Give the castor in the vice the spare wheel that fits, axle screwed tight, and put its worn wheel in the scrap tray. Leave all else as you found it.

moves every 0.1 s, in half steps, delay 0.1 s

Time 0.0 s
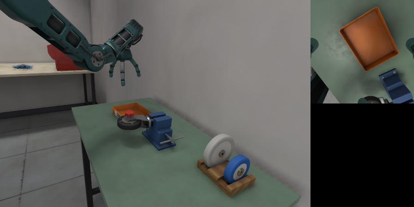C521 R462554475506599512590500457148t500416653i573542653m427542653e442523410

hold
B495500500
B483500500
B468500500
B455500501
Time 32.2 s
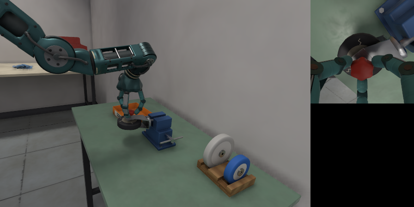C521 R477575414501600501580500440037t500473652i523513653m477513652e433517370

Rt500497500i502501500m498501500
Ri503502500m497502500
Rt500498500i503502500
R502502499500526500500t500498500m497502500
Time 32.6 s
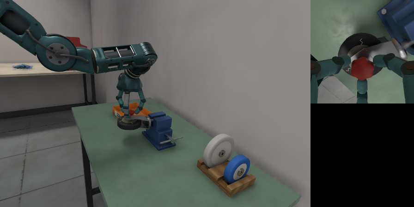C521 R477575414500600500581500442043t500470652i526515652m475515652e434516371

R502502499500570500500
R499500498500600500500
R497498499500610500500
R497498499500612500500t500501500i498499500m502499500
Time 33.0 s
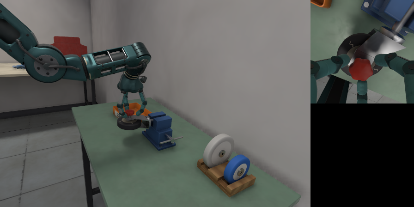C521 R478575414500600499539499408047t500468652i527516652m472516652e428523367

R498500501502612499500t500505499i493496498m507496498
R499502503502612499500t500504500i497498500m503498500
R498502501500612500500t500504501i497498501m503498501
R498500501500564500500t500503501i498499501m498501501
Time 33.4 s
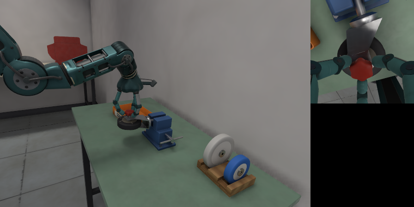C521 R477575414500600500458500409038t500472652i523513651m476514652e417531363

R498498501500474500500t500503499i496498499m504498499
R500500500500410500500t500512495i484491493m516491493
R502502499500390500500t500517493i479488489m521488490
R500500500500388500500t500514494i483490491m516491492
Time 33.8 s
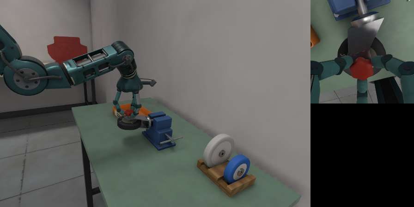C521 R477575414500600500481500402034t500474652i521512652m478512651e417531363

R500500500500386500500t500515494i482490491m517490492
R500500500501386502500t500508497i491495496m509495496
R500500500501388502500t500499500i499500500m500500501
Ri501500500m499501500
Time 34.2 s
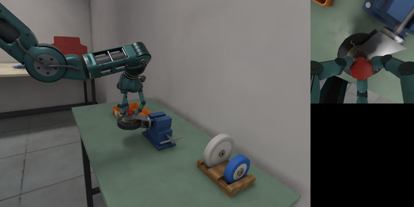C521 R477575414500600500560500420033t500474652i521512652m479512651e429523367

R500500500500526500500t500498500i501501500m498501500
R500500500499590498500t500498500i502501500
R497500499500610500500t500498500i502501500m498501500
R498500501500612500500t500499500m499500500
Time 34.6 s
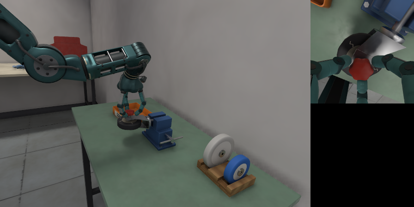C521 R477575414501600499539499408039t500471652i523513652m476514652e428523367

R500500500500612500500i501501500
R501500502502612499500t500504501i497498501m503498501
R499500503502614499500
R499500503502564499500t500505500i497498500m500500501
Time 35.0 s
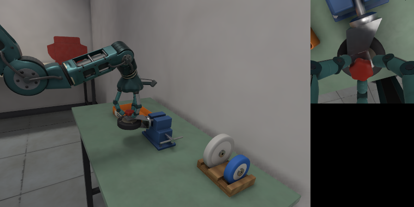C521 R477575414500600500458500409038t500472653i523513653m476514652e417531363

R498500501499474498500t500503498i496498498m504498498
R499502498497410499500t500507497i490494495m510494495
R502500499500388500500t500507497
R502500499501388502500t500509497i489493495m510494496
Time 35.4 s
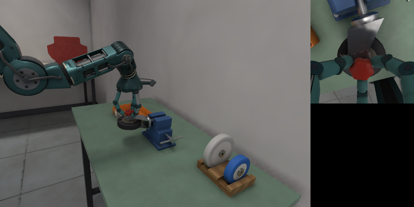C521 R477575414501600499481499402035t500473652i522513652m478513652e417531363

R500498500501388502500t500513494i484491492m515491493
R500498500500388500500t500507498i492495497m508496497
R500500500500386500500t500499500i501500500m499500500
R500498500501436502500m499501500
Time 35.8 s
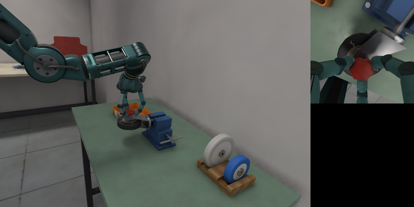C521 R477575414501600500551500414034t500474652i521512652m478512652e428523367

R500500500499526503500t500498500i502501500m498501500
R500500500498590501500t500498500i502501500m498501500
R497500499499610498500t500497500i503502500m498501500
R497498499501612497500t500499500i501501500
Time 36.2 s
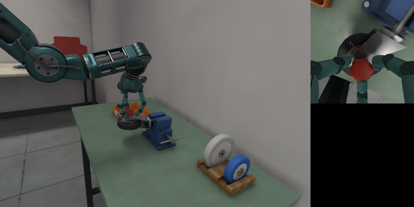C521 R478575414500600499549500413039t500471652i523514652m476514652e429523367

R498500501502612499500i502501500
R501500502502612499500t500505500i496498500m503498500
R501500502500612500500
R499500503500562500500t500505500
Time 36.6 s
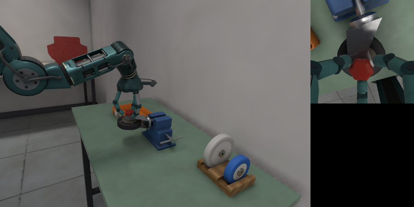C521 R477575414500600500458500409039t500472652i524514652m476514652e417531363

R498500501500474500500t500503498i496498498m504498498
R499502498500410500500t500510496i486492493m514492494
R502502499500390500500t500515493i480488489m519489490
R502500499500386500500t500514494i483490491m516491492
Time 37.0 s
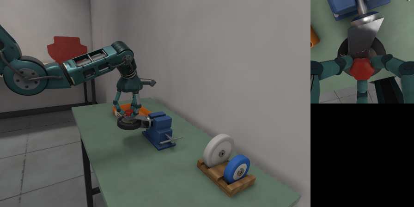C521 R477575414500600500481500402034t500474652i522512652m478513651e417531363

R500500500500388500500t500516493i481489490m518490491
R500500500500388500500t500508497i490494496m509495496
R500498500501388502500t500499500i500500501m500500501
R500498500501412502500i501500500m499501500
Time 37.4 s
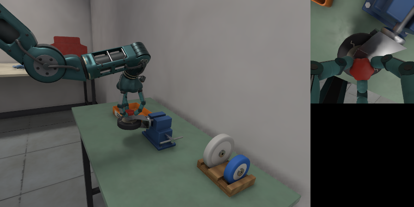C521 R477575414501600500560499420034t500474652i522512652m479512651e428523367

R500500500501456502500t500498500i501501500m498501500
R498500501t500498500i502501499
Rt500497500i502501499m498501500
Ri502501499m498501500
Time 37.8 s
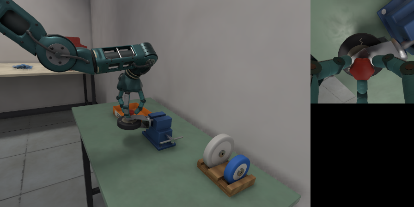C521 R477575414500600501581501441039t500471652i524514652m476514651e434516371

R502500499499526498500
R503500501497570499500
R500500500500600500500t500499500i502501501m498501500
R497498499502610499500m498501501
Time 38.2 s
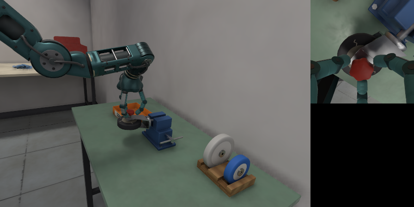C521 R478575414500600499557499418043t500469652i525515651m475515651e431520369

R497498499500612500500t500501500i500500501m501500500
R498500501500612500500t500505499i495497499m506497499
R498502501500612500500t500504501i497498501m503498501
R498502501500612500500t500503501i497498501m503499501
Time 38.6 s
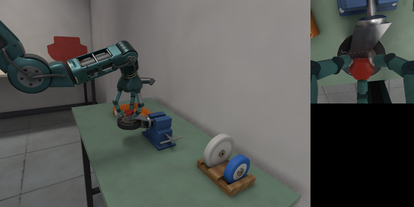C521 R477575414500600499478499403039t500471652i524514652m476514651e420529364

R501500502502562499500t500498501i497499501m499500501
R500500500502474499500t500508496i489494495m511494495
R499500498500410500500t500517492i479488488m521488488
R503500501500388500500t500520491i476486485m524486486
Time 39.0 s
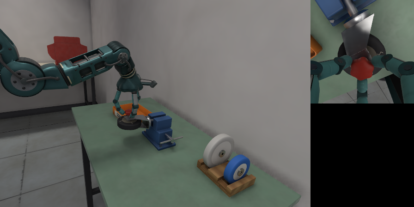C521 R477575414500600500453500412036t500472652i523513653m478513652e415532363

R503498501500388500500t500517493i479488488m520489489
R501498502500388500500t500519492i476486486m523487487
R501498502500386500500t500510496i487493494m512493494
R501498502500386500500t500499500i499500500m501500500
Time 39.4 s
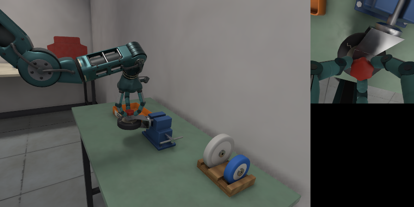C521 R477575414501600500532499405033t500474651i521512651m479512651e425525365

R501498502501436502500i501500500m499500500
R501498502499526503500t500498500i501501500m499501500
R500500500498590501500t500498500i502501500m499501500
R497500499500610500500t500498500
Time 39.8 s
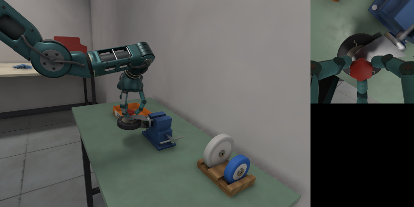C521 R478575414500600500557500418038t500472651i522513652m476514652e431520368

R497500499500612500500t500500499i501500500m501499499
R498500501500612500500t500502500
R498502501499612498500t500502501i497498501m502499501
R498502501499612498500m497501502
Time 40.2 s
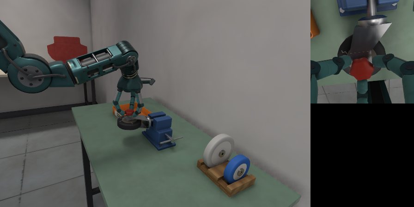C521 R477575414500600500478500403038t500472651i524514652m476514651e420529364

R501500502502562499500t500503501
R500500500502474499500t500503499i495497498m505497498
R497502499498412501500t500512495i483490491m517490492
R500500500500390500500t500519491i474485485m526485486
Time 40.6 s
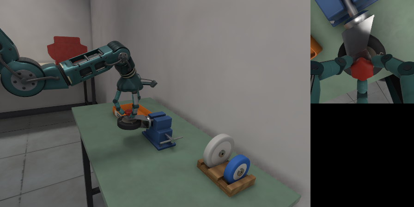C521 R477575414501600500461500408036t500473652i522513653m477513652e415532363

R501500502501386502500t500518492i477487487m521488489
R501498502501386502500t500517493i479488488m519489490
R500498500500388500500t500508497i489494495m510494496
R500500500500388500500t500499500i500500501m500500501
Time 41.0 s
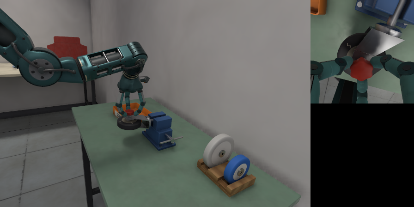C521 R477575414500600500542500409033t500474652i521512652m479512651e426525365

R498498501500436500500i501500500m499500500
R500500500500526500500t500499500i501501500m499501500
R500500500500590500500t500498500i501501499m499501499
R497500499500612500500t500497500i502501500m498501500
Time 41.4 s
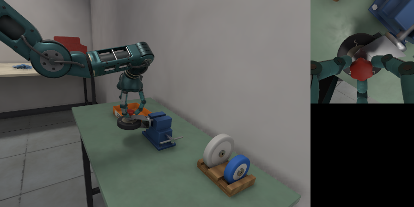C521 R478575414501600500558499419037t500472652i523513653m476514652e431520369

R497500499502614499500t500499500m499500500
R498500501502614499500
R501500502500612500500t500504501i497499500m503498501
R501500502500612500500
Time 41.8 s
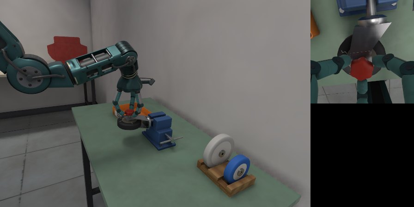C521 R477575414500600500478500403040t500471652i524514652m475514652e419530363

R498500501502562499500t500504500
R498500501502474499500t500503498i496497498m505497498
R499502498498412501500t500508496i487493494m512493494
R502500499498390501500t500512495i483490491m515491492
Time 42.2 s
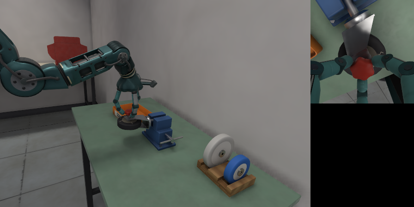C521 R477575414500600500461500408036t500473652i523513653m478513653e415532363

R503500501500386500500t500513494i483490491m515491492
R501500502502386499500t500515494i480488490m518490491
R501498502501386502500t500508497i490494496m509495496
R501498502499386503500t500499500i500500501m500500501
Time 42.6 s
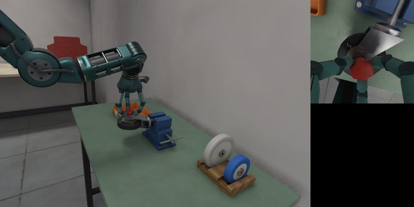C521 R477575414501600500542499409033t500474651i521512652m479512652e425525365

R501498502501412502500i501501500m499501500
R498498501500458500500t500498500i502501500m499501500
Rt500498500i502501499m499501499
R500500500500500500500t500497500i502501499m498501499
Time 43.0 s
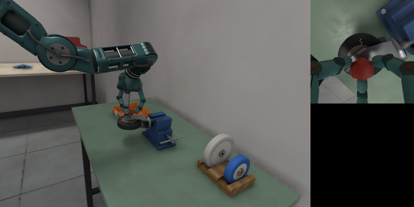C521 R477575414500600500581500441038t500472652i524514652m476514652e434516371

Ri502501500m497501500
R502500499m498501500
Rt500499500i503501500m498501500
R500500500500508500500t500499501m498501501
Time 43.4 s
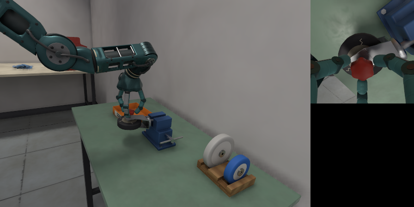C521 R477575414500600500581500441043t500469652i525515652m474515652e434516371

R500500500500546500500t500499501i502501501
R502500499499588498500i501501501
R499502498500608500500t500499500
R497500499502612499500t500501500i499500500m501500500
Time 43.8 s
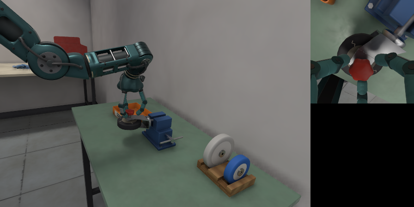C521 R478575414500600499548499413047t500468653i528516653m472516653e430521368

R497500499502612499500
R498500501500612500500t500503500i497498500m503498500
R498502501500612500500t500505500i495497500m505497500
R499500503502598499500t500505500
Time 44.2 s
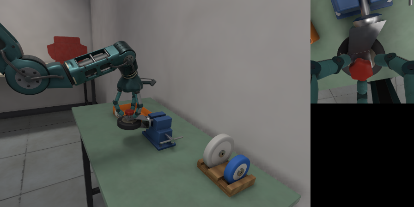C521 R478575414500600500468500405043t500470653i526515653m474515653e418530363

R499500503502530499500t500501500i499499500m501499500
R500500500500456500500t500508497i489494495m512493495
R501500497498422501500t500515493i480488489m521488489
R502500499500414500500t500513494i483490491m517490491
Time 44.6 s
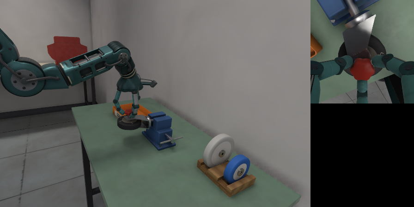C521 R477575414500600500454500411036t500473652i523513652m477513652e416532363

R502500499500414500500t500508497i489494495m511494495
R502498499500426500500t500499500i499499499m501499499
R502500499500484500500t500494501i505503501m495503501
R502500499500546500500t500495501
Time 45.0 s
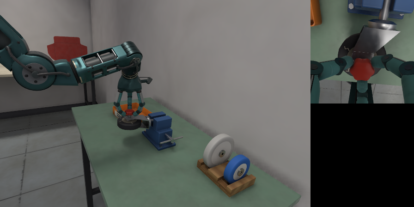C521 R477575414501600500514500401036t500473652i522513652m477513652e423528364

R500500500500578500500t500496501i505503501m496502501
R498500501500586500500t500502500i499499500m502499500
R498500501500586500500t500505500i496498500m504497500
R498500501502578499500m505497500
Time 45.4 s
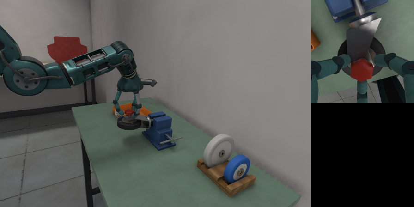C521 R478575414500600500466500406044t500469653i526515652m474515653e417531363

R501500502502550499500t500504500i496498500m501500500
R500500500t500507497i491495496m510494495
Rt500514494i482490491m520489490
Rt500514493i482490490m521488489
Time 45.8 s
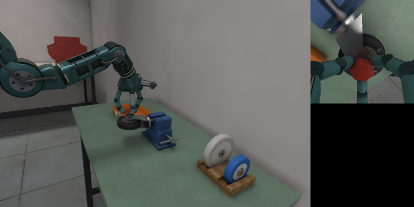C521 R477575414500600500434501425035t500475652i522513652m477513652e413533363

Rt500515493i481489490m522487489
Rt500516493i480489490m522487488
R500496500
R500494500500494500500
R500494500500456500500
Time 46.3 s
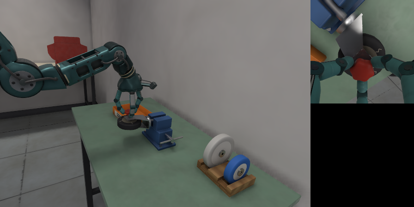C521 R477575414500600500434500425033t500475652i521512651m478513652e413533363

R500494500500412500500t500518491i477487487m525486486
R499494498500392500500t500521490i475486485m528484484
R499494498500388500500t500523488i472484482m530483481
R501496497500388500500
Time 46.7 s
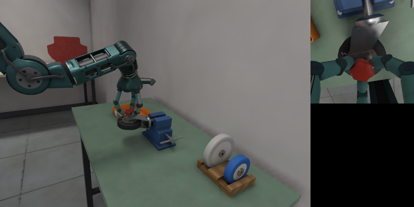C521 R477575414500600500491500400033t500476651i521512651m478513652e419530363

R502500499500396500500
R501498502501436502500
R500496500501476502500
Rt500520490i475486485m527484483
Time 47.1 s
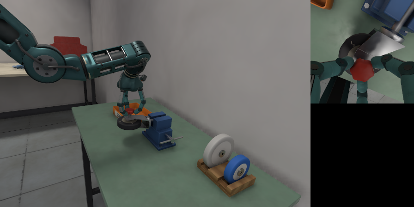C521 R477574415500600501549500413033t500476651i521512651m478513652e428523367

R499498498t500515494i481489490m522488489
hold
hold
R500486500
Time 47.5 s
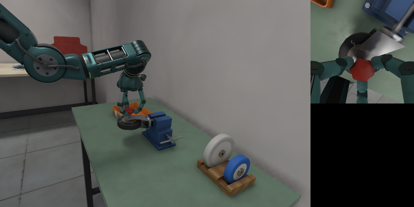C521 R477574414500600501549500413033t500475652i521512651m478513652e429523367

R500470500
R500454500
R502446499499498498500
R511450504501492493500
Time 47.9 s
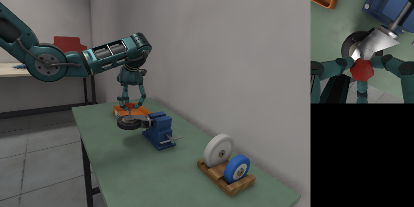C521 R477567414500600501549500413033t500475652i521512651m478513652e429522367

R521464507503486488500
R531478509505480482500t500518491i478488487m525486486
R538488510506476480500t500521490i475486485m527484483
R543498511505474478500t500523489i472484483m530483481
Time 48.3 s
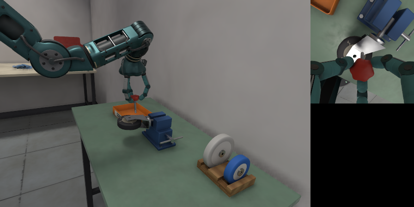C521 R482560416509600503557497418033t500475652i521512651m478513652e431520368

R545504510506474475500t500517492i478488488m524486487
R547508511508472474500t500515493i481489490m521487489
R547514511506472475500
R543520511506474475500
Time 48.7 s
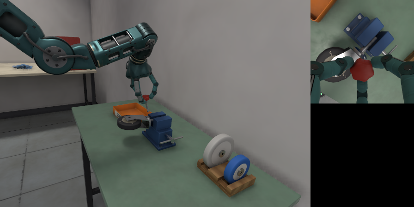C521 R493561419527596512573488433033t500475651i521512651m478513652e434518369

R539522508507474477500
R532522507504478480500
R525518506504482485500t500517493i479488489m523486488
R513510505503490492500t500516493i481489490m521487488
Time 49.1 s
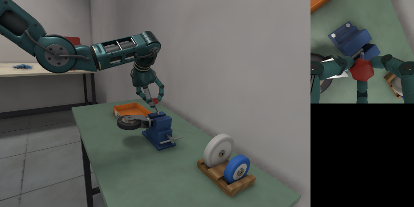C521 R501565421538590521581478446033t500475651i521512651m478513652e435516368

hold
hold
hold
R504512503
R512526507
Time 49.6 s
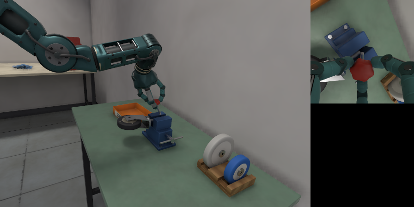C521 R503566421540589523582477448033t500475651i521512651m478513652e436516368

R519536511
R519540511t500517493i479489489m523486488
R515534508t500519491i476487486m526485485
R510524506t500522489i473485484m528483482
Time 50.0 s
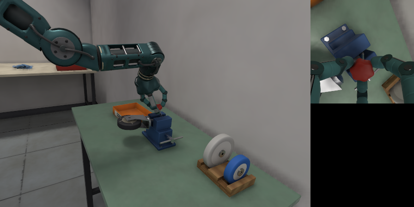C521 R506573423540589523582477448033t500475651i521512651m478513652e439511370

R506514504t500523489i472485483m530482481
R504510503t500518492i478488488m523486487
Rt500506498i492496497m508495497
Rt500499500i501500500m499500500
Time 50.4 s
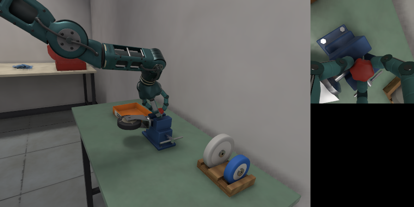C521 R508577424540589523582477448033t500475651i521512651m478513652e442507372

Rt500499500m499501500
Rt500498500i501501500m499501500
hold
Rt500499500i501500500m499500500
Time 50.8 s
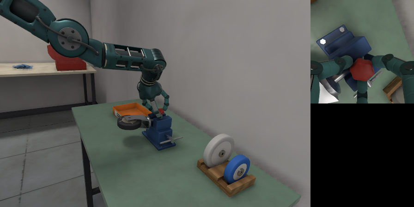C521 R508577424540589523582477448037t500473652i523513652m476514652e442507372

hold
Rt500498500i502501500m498501500
Rt500493500i505503500m495503500
Rt500491500
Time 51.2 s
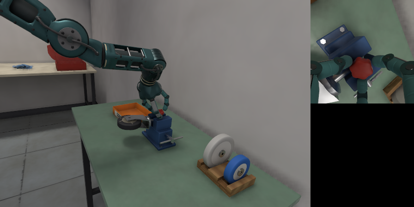C521 R508577424540589523582477448038t500473652i524514652m476514652e442507372

Rt500491501i504503501m495503501
R497500499t500492501i503502501m495503501
R497498499498498501500t500491501i504502500m493504500
R495494498t500491501i504502500m493504500
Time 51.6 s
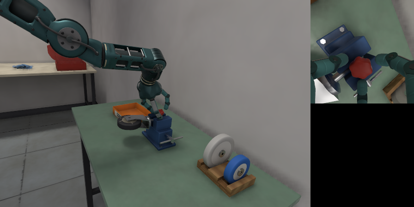C521 R508577424540589523582477448051t500465652i529517652m471517653e442507372

R489478496t500487500i508505500m491505499
R485466492t500494500m495503500
R489474492t500499500i506503500
Rt500503500
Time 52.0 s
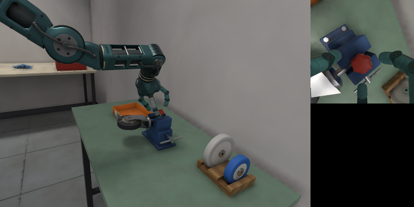C521 R506573423539589523583477449072t500452652i535520652m462522652e439511370

Rt500503500
hold
hold
hold
